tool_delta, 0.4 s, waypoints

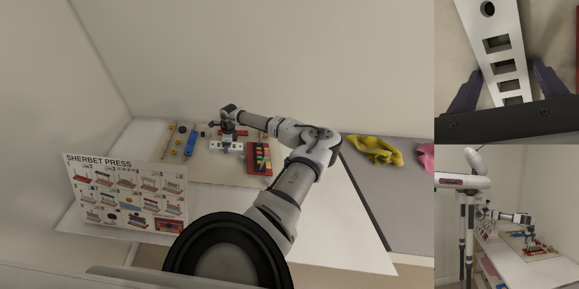R 50 636 525, -1 100 0, 10 0 99, 70. Base. Head 7 50. Camera 1462, 0 77 64, 100 0 0

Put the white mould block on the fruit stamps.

R500500500500500500474 B500500500
